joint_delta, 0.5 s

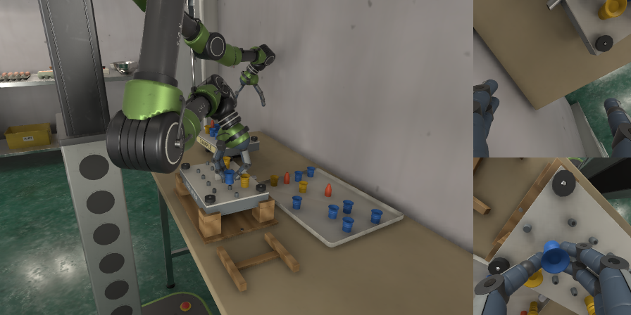R joints -47 -35 134 -36 -101 -89, 227 -142 147, -5 7 -100, -64 76 8, 13, tips 0 -15 144, 12 18 146, -12 13 146. L joints 16 48 40 -35 -109 -62, 647 449 193, 0 0 -100, -77 64 1, 126, tips 0 75 145, 12 -74 147, -12 -74 147. Torso joints 797. Base. Camera -156 -851 535, 45 80 -38, 87 -49 1

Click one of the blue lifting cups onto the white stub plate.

R501502496500502500487t500519492i500480492m500484493 B500500500
